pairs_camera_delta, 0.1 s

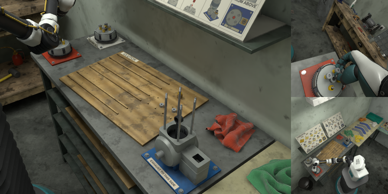R -457 -296 1459, 1 79 61, -95 -18 24, 13, tips 15 33 124, 23 60 125, 7 60 125, -10 40 66, -21 39 59. Base. Camera 759, 0 -79 -61

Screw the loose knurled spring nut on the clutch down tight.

position x=-1 y=+0 z=+0 rotation rx=+0.2 ry=+22.1 rz=+17.1 grip=-13 thumb thumb_x=+2 thumb_y=+18 thumb_z=-6 index index_x=-1 index_y=-8 index_z=-3 middle middle_x=-1 middle_y=-8 middle_z=-4 ring ring_x=+0 ring_y=+0 ring_z=-3 little little_x=+1 little_y=+0 little_z=-2 | base forward=+0 left=+0 turn_left=+0.0
